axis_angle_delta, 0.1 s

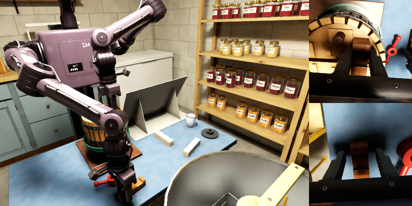R 593 -61 25, 0 0 -100, -99 -12 0, 52. L 364 31 243, 0 0 -100, 100 -1 0, 27. Base. Camera 1048 -224 584, -75 52 -41, 59 81 -5

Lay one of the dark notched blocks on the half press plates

right position: -0.1 0.0 0.0; gripper: 1.2
left position: 0.0 0.1 -0.1; rotation: -0.10 0.99 -0.04 0.1; gripper: 4.2
base: 0.0 0.0 0.0
